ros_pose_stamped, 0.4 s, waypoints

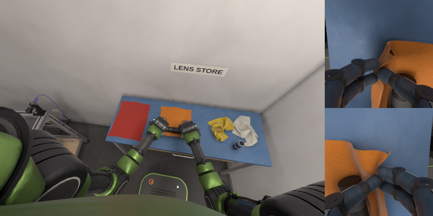R 450 -78 892, -11 0 -99, -99 0 11, 0, tips 0 -5 143, 12 7 145, -12 7 145. L 448 76 890, -11 0 -99, 99 2 -11, 0, tips 0 6 142, 12 -8 145, -12 -8 145. Base. Camera 99 11 1818, 51 9 -86, 17 -99 0
right_pose: {position: {x: 0.4499, y: -0.0776, z: 0.8917}, orientation: {x: 0.707, y: -0.705, z: -0.041, w: 0.038}}
right_gripper: {position: 0.0000}
right_thumb: {thumb_x: 0.0000, thumb_y: -0.0051, thumb_z: 0.1428}
right_index: {index_x: 0.0115, index_y: 0.0069, index_z: 0.1445}
right_middle: {middle_x: -0.0115, middle_y: 0.0071, middle_z: 0.1449}
left_pose: {position: {x: 0.4477, y: 0.0763, z: 0.8904}, orientation: {x: -0.699, y: -0.713, z: 0.040, w: 0.041}}
left_gripper: {position: 0.0000}
left_thumb: {thumb_x: 0.0000, thumb_y: 0.0063, thumb_z: 0.1423}
left_index: {index_x: 0.0115, index_y: -0.0082, index_z: 0.1452}
left_middle: {middle_x: -0.0115, middle_y: -0.0077, middle_z: 0.1446}
base: {forward: 0.0000, left: 0.0000, turn_left: 0.000}

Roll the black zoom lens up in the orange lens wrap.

right_pose: {position: {x: 0.4755, y: -0.0779, z: 0.9052}, orientation: {x: 0.691, y: -0.710, z: -0.092, w: 0.095}}
right_thumb: {thumb_x: 0.0000, thumb_y: 0.0065, thumb_z: 0.1366}
right_index: {index_x: 0.0115, index_y: -0.0023, index_z: 0.1404}
right_middle: {middle_x: -0.0115, middle_y: -0.0026, middle_z: 0.1405}
left_pose: {position: {x: 0.4734, y: 0.0759, z: 0.9044}, orientation: {x: -0.680, y: -0.721, z: 0.092, w: 0.095}}
left_thumb: {thumb_x: 0.0000, thumb_y: -0.0028, thumb_z: 0.1381}
left_index: {index_x: 0.0115, index_y: 0.0014, index_z: 0.1411}
left_middle: {middle_x: -0.0115, middle_y: 0.0016, middle_z: 0.1407}
base: {forward: 0.0005, left: 0.0006, turn_left: 0.000}
